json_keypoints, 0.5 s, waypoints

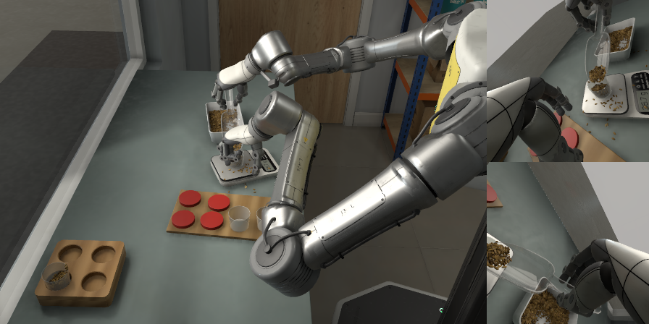R 685 -158 160, 19 -31 -93, 89 46 3, 15, tips 16 35 134, 26 66 135, 7 66 135, -11 47 60. L 558 62 122, 0 0 -100, -97 23 0, 65, tips 12 -10 134, 26 -91 135, 7 -92 135, -11 -44 71. Base. Camera 210 950 863, 29 -74 -61, -93 -36 0
{"right": {"points": [661.5, -120.3, 271.5, 669.3, -165.7, 159.3, 700.2, -149.5, 160.3], "thumb": [16.0, 35.3, 134.1], "index": [26.2, 66.4, 135.1], "middle": [7.4, 66.3, 134.7], "ring": [-11.2, 46.5, 60.3]}, "left": {"points": [558.1, 62.7, 242.3, 516.3, 72.1, 122.3, 599.4, 52.6, 122.2], "thumb": [11.9, -9.8, 133.8], "index": [26.0, -91.0, 135.3], "middle": [6.8, -91.6, 135.2], "ring": [-10.6, -43.7, 71.0]}, "base": [0.0, 0.0, 0.000]}

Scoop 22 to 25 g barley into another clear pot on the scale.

{"right": {"points": [660.8, -120.6, 271.8, 674.5, -162.7, 159.8, 693.4, -152.9, 160.4], "thumb": [19.1, 59.3, 125.0], "index": [23.9, 54.7, 131.4], "middle": [5.9, 55.6, 130.0], "ring": [-11.2, 45.7, 60.8]}, "left": {"points": [556.9, 61.9, 242.6, 516.0, 71.7, 122.4, 599.1, 51.6, 122.8], "thumb": [12.0, -9.4, 133.8], "index": [26.0, -90.9, 135.3], "middle": [6.8, -91.8, 135.2], "ring": [-10.6, -43.8, 70.6]}, "base": [0.0, -0.1, 0.000]}
